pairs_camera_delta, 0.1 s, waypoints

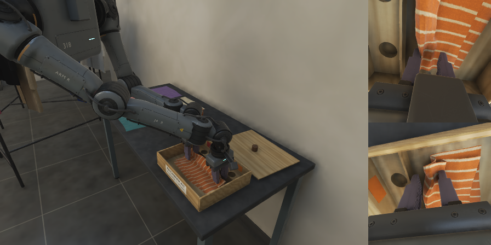R 140 211 870, 10 84 54, -83 37 -42, 32. L 34 143 991, -1 88 48, -83 26 -49, 32. Base. Camera 1402, 1 -88 -48

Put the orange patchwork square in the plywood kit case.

R: position x=+0 y=+0 z=+0 rotation rx=-0.4 ry=-0.4 rz=+0.6 | L: position x=-1 y=+1 z=+0 rotation rx=-0.6 ry=-0.4 rz=+0.5 | base forward=+0 left=+0 turn_left=+0.0
